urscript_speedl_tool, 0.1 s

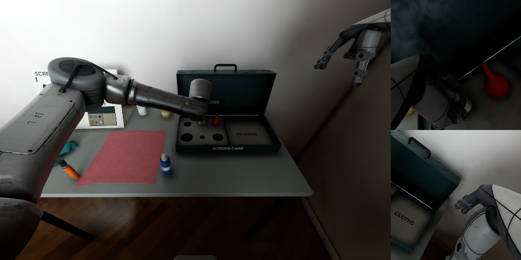R 388 146 400, 0 100 0, 0 0 100, 104, tips 9 -10 133, 26 112 135, 7 113 135, -11 43 71. L 33 448 580, 0 100 0, 0 0 -100, 22, tips 15 -30 134, 26 -69 135, 7 -67 135, -11 -46 60. Base. Head 0 42. Camera 523, 0 67 74, 100 0 0

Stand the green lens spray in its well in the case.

speedl(in_tool([0.000, 0.000, 0.000, 0.00, 0.00, 0.00]), a=5) # right
rq_move(0) # right
set_thumb([0.000, 0.000, 0.000]) # right
set_index([0.000, 0.000, 0.000]) # right
set_middle([0.000, 0.000, 0.000]) # right
set_ring([0.000, 0.000, 0.000]) # right
speedl(in_tool([0.000, 0.000, 0.000, 0.00, 0.00, 0.00]), a=5) # left
rq_move(237) # left
set_thumb([0.000, 0.035, 0.006]) # left
set_index([0.000, -0.013, -0.002]) # left
set_middle([0.002, -0.019, 0.005]) # left
set_ring([0.000, 0.000, 0.000]) # left
set_base([0.000, 0.000, 0.00])
set_head([0.00, 0.00])
